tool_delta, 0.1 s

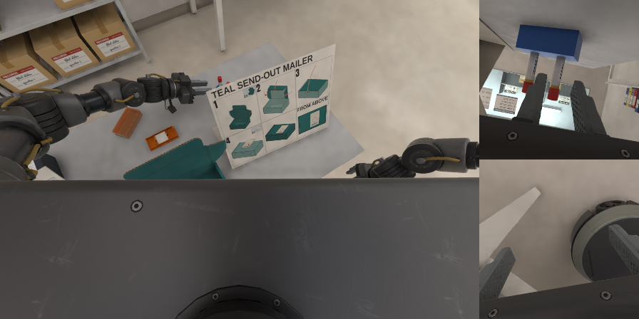R 425 740 163, 0 100 0, 1 0 -100, 110. L -129 631 534, 80 43 42, -47 0 88, 29. Base. Camera 1489, 0 94 35, 100 0 0

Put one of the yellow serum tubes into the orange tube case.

R500500500 L500500515500500500497 B500500500
